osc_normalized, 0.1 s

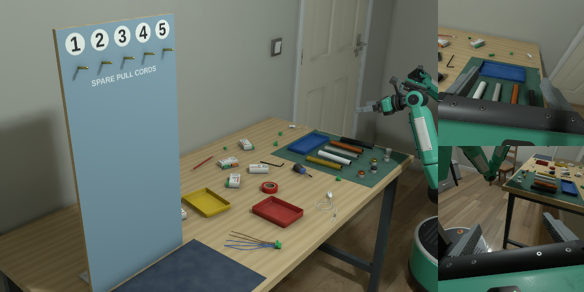R 460 -60 912, -32 90 -29, 87 40 29, 110. L 438 508 1003, 93 12 -34, 11 -99 -4, 110. Base. Camera -371 2201 1608, 64 -66 -40, -72 -70 0

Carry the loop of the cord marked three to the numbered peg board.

[0.000, 0.000, 0.000, 0.000, 0.000, 0.000, -1.00, 0.000, 0.000, 0.000, 0.000, 0.000, 0.000, -1.00, -0.024, 0.147, 0.004]
